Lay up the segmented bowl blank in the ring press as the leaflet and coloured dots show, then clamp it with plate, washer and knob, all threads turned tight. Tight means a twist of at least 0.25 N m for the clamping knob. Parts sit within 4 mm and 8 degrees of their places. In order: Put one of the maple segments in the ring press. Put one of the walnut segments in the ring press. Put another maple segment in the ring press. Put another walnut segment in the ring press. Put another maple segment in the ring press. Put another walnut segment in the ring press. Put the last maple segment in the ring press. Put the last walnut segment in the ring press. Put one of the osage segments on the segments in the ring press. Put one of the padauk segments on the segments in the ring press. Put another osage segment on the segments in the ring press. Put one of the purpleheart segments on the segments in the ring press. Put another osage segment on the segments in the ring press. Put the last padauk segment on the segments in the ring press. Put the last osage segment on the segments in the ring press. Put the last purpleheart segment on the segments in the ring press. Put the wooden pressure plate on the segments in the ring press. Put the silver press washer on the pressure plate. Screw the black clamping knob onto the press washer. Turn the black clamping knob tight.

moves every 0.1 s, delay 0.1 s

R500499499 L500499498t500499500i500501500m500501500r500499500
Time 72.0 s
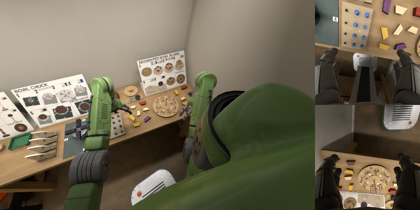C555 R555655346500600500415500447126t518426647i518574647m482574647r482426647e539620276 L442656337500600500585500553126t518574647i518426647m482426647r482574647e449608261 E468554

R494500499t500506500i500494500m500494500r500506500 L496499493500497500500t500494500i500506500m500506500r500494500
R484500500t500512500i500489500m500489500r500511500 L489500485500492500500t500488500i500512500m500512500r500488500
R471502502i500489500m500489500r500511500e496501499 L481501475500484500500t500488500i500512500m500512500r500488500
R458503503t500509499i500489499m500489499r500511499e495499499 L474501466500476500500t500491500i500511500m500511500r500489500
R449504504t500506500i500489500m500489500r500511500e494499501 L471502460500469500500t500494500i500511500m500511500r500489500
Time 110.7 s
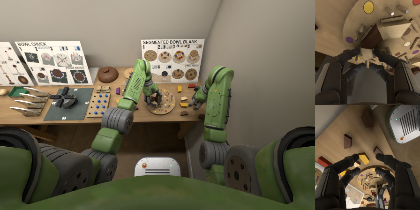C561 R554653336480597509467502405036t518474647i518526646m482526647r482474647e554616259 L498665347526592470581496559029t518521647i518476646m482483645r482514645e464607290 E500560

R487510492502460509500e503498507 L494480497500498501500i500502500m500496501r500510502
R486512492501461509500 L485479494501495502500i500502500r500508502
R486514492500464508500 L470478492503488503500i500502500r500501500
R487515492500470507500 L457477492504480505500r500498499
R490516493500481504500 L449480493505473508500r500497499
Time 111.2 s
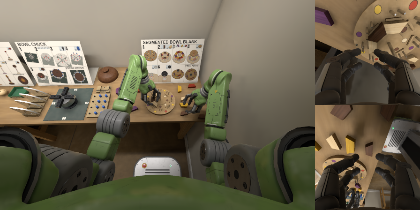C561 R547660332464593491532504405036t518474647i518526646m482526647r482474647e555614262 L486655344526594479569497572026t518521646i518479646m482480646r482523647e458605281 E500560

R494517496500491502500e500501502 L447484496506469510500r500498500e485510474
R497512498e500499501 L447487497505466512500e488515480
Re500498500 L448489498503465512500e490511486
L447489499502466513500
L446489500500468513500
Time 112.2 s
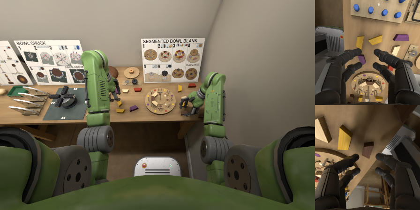C561 R545663331463592488540504408036t518474647i518526646m482526647r482474647e555613263 L436644344501600500484500599026t518521646i518479646m482480646r482521647e448606271 E500560

hold
hold
hold
hold
hold
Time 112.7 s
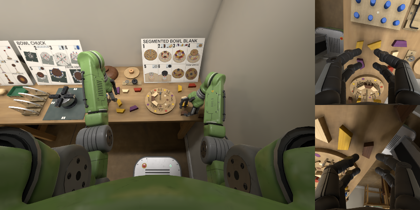C561 R545663331463592488540504408036t518474647i518526646m482526647r482474647e555613263 L435645344500600500484500599026t518521646i518479646m482480646r482521647e448607271 E500560

hold
L500500499
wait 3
R500510498501499499500
R501519498
R501519498
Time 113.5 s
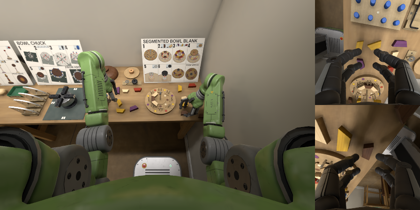C561 R545668331464593488541504409036t518474647i518526646m482526647r482474647e555615262 L435645344500600500484500599026t518521646i518479646m482480646r482521647e448607271 E500560

R501512499
R500507499
R500504499
hold
hold
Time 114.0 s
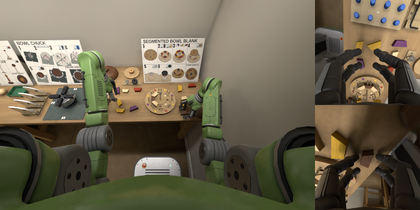C561 R546672331464593489540504409036t518474647i518526646m482526647r482474647e555617262 L435645344500600500484500599026t518521646i518479646m482480646r482521647e448607271 E500560

Rt500504500i500498500m500497500r500503500
Rt500509500i500492500m500492500r500509500
Rt500513500i500489500m500488500r500512500
Rt500511500i500488500m500488500r500512500
Rt500501499i500499500m500495500r500506500
Ri500501499m500495500r500505500
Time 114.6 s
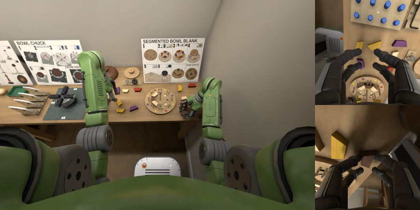C561 R546672331464593489540504409022t518483648i518521648m482514647r482486647e555617262 L435645344500600500484500599026t518521646i518479646m482480646r482521647e448607271 E500560

Rt500509497i500491497m500495498r500505498
Rt500514496i500484495m500488495r500512495
Rt500517494i500478492m500484492r500516492
Ri500477492
Ri500477491
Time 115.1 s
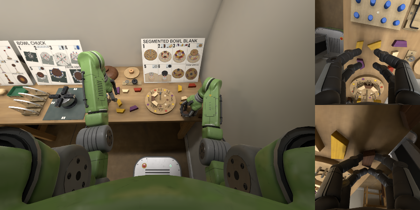C561 R546672331464593489540504409019t518485647i518520647m482506643r482495644e555617262 L435645344500600500484500599026t518521646i518479646m482480646r482521647e448607271 E500560

Ri500478492m500491496
hold
R500498499
R499490499
R496480500
R486472504500502500500
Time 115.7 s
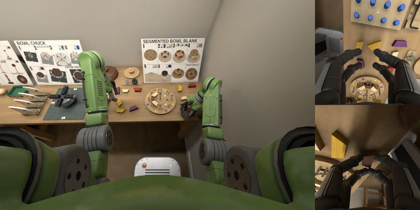C561 R545669331464593489540504409019t518485647i518520647m482506643r482495644e554615262 L435645344500600500484500599026t518521646i518479646m482480646r482521647e448607271 E500560

R473469507500504500500
R459473511500506500500
R450480514499508500500
R447485515499509501500
R447490515499509501500
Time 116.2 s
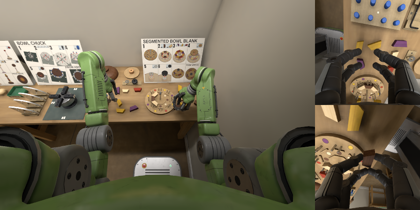C561 R526656337464593492531503405019t518485647i518520647m482506643r482495644e550614267 L435645344500600500484500599026t518521646i518479646m482480646r482521647e448607271 E500560

R452498513500508501500
R460507510500506501500
R476514506
R490516502
R499511500501501501500
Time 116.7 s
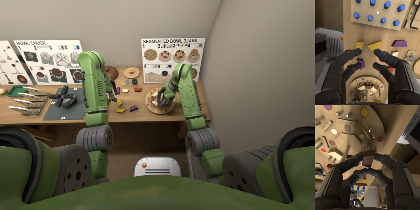C561 R507659342463593494521502402019t518485647i518520647m482506643r482495644e545619272 L435645344500600500484500599026t518521646i518479646m482480646r482521647e448607271 E500560

R501505499
hold
hold
R501502500
R502505500500499501500
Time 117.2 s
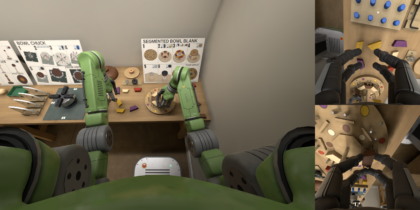C561 R506661343462592495521503402019t518485647i518520647m482506643r482495644e546620272 L435645344500600500484500599026t518521646i518479646m482480646r482521647e448607271 E500560

R502506501
R501505502
R500505502
R500505501
R499506500
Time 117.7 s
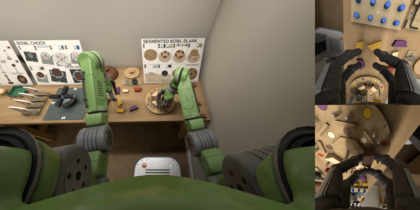C561 R507664344462592494521503402019t518485647i518520647m482506643r482495644e546621273 L435645344500600500484500599026t518521646i518479646m482480646r482521647e448607271 E500560

R499506499
R500504499
R501503499
hold
hold
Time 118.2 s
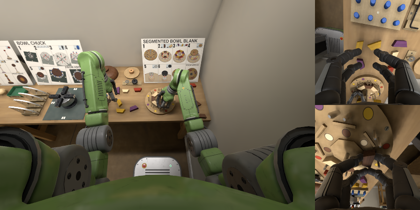C561 R506667344461592494521503402019t518485647i518520647m482506643r482495644e546622272 L435645344500600500484500599026t518521646i518479646m482480646r482521647e448607271 E500560

hold
Rt500507498i500488497m500495498r500505498
Rt500499500i500499500m500499500r500501500
Ri500501500m500501500r500499500
Rt500499500i500502500m500502500r500498500
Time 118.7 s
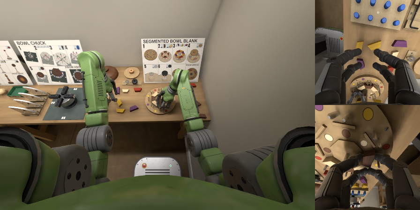C561 R506667344462592494521503402022t518483648i518521647m482507644r482493644e546622273 L435645344500600500484500599026t518521646i518479646m482480646r482521647e448607271 E500560

Rt500499500i500502500m500502500r500498500
Rt500498500i500503500m500503500r500497500
Rt500495499i500505499m500508501r500491501
Rt500497499i500504499m500510502r500490502
R500499499i500500499m500509502r500491502
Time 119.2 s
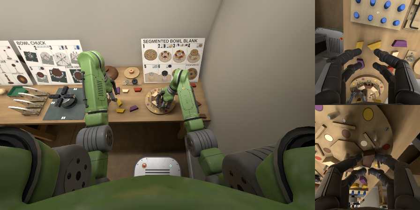C561 R506667344462592494521503402031t518479647i518526646m482516645r482486645e546622272 L435645344500600500484500599026t518521646i518479646m482480646r482521647e448607271 E500560

Ri500497500m500506502r500491502
R500497500i500495500r500492501
R501494500r500493501
R501490501m500501500r500494501
R501485501r500494501
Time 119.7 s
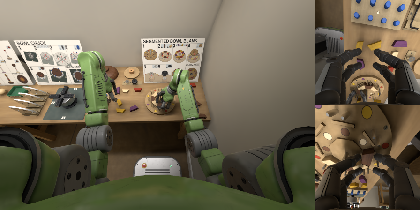C561 R506665343462592494522503402026t518479647i518522646m482520647r482480646e546621272 L435645344500600500484500599026t518521646i518479646m482480646r482521647e448607271 E500560

R504482499500503500500m500501500
R508483494500506500500
R513486492499514500500t500498500i500502500m500503500r500496500
R518489494499524500500r500499500
R520492499499533500500t500498500r500502499
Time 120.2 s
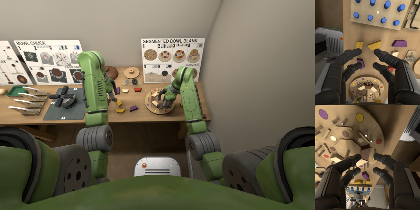C561 R511658341462592502501503400028t518478647i518522646m482522647r482474647e547621267 L435645343500600500484500599026t518521646i518479646m482480646r482521647e448607271 E500560

R520496502499539500500
R518498504499541500500
R517500505499542500500
R515500506499542501500r500501500
R514500506500541501500
